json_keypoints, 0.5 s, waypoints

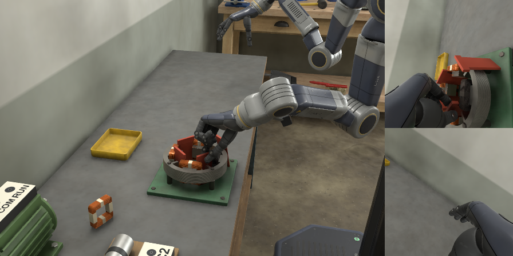R 487 -314 1002, 13 19 -97, 98 14 16, 96, tips 15 -12 123, 21 106 124, 4 106 125, -13 107 122, -28 104 102. L 458 361 893, 40 32 -86, -71 70 -7, 0, tips 15 -38 125, 16 -56 127, 6 -43 75, -10 -40 66, -22 -39 60. Base. Camera 307 1178 1394, 20 -87 -46, -97 -23 1
{"right": {"points": [470.9, -337.2, 1118.3, 430.2, -322.3, 992.2, 543.6, -306.4, 1010.9], "thumb": [14.9, -11.9, 123.1], "index": [21.1, 105.6, 124.2], "middle": [3.9, 106.2, 125.3], "ring": [-12.5, 106.7, 121.6], "little": [-28.2, 104.3, 102.2]}, "left": {"points": [410.1, 323.5, 996.5, 450.6, 368.4, 892.3, 464.8, 354.4, 893.7], "thumb": [14.9, -37.9, 125.2], "index": [15.9, -55.9, 126.6], "middle": [6.2, -43.4, 74.6], "ring": [-9.9, -40.3, 66.0], "little": [-21.5, -39.2, 59.9]}, "base": [0.0, 0.0, 0.000]}

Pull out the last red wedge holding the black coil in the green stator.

{"right": {"points": [470.7, -336.9, 1118.4, 430.1, -322.1, 992.3, 543.5, -306.2, 1011.0]}, "left": {"points": [410.3, 324.0, 1019.9, 450.7, 368.9, 915.7, 465.0, 354.8, 917.0], "thumb": [16.0, -50.6, 120.6], "index": [18.0, -43.4, 121.4], "middle": [6.2, -43.5, 69.4], "ring": [-9.9, -40.3, 60.9], "little": [-20.5, -39.7, 56.0]}, "base": [0.0, -0.2, 0.000]}
